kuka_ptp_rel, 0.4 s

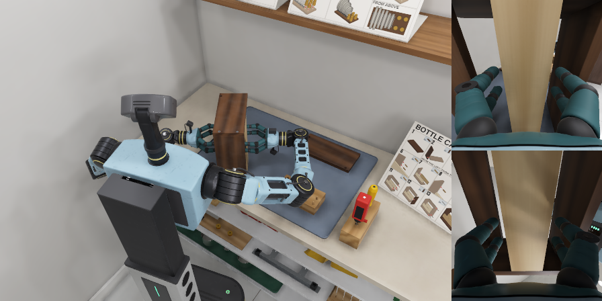R joints 45 45 -49 72 -30 90 -5, 464 -136 172, -30 96 1, -96 -30 -1, 87, tips 19 -51 131, 19 52 131, -19 52 131, -19 -51 131. L joints 14 41 -39 120 -73 26 -154, 428 -22 172, 30 -95 -1, -95 -30 0, 87, tips 19 52 131, 19 -51 131, -19 -52 131, -19 51 131. Torso joints 715. Base. Camera -631 -593 1291, 63 32 -71, 38 -92 -8

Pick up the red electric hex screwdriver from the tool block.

R: PTP_REL {A1 2.00, A2 -0.28, A3 0.34, A4 -6.91, A5 0.11, A6 5.96, A7 -1.19}
R: GRIP(86.1)
L: PTP_REL {A1 -6.81, A2 3.79, A3 7.23, A4 2.68, A5 6.49, A6 3.13, A7 -5.52}
L: GRIP(86.3)
